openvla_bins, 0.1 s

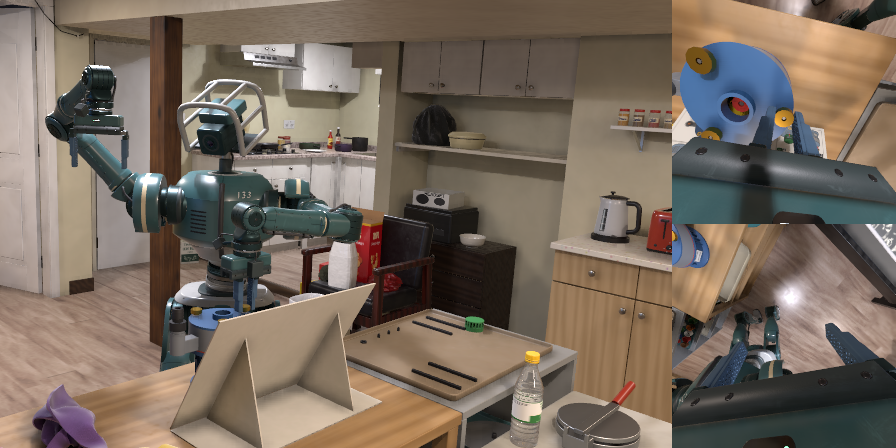R -593 -153 1695, -5 98 18, -100 -3 -9, 110. L -211 188 1561, -6 98 18, 73 -8 68, 24. Base. Camera 652, 5 -98 -18

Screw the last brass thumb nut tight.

128 128 128 128 128 128 255 128 128 128 126 168 135 36 128 128 128
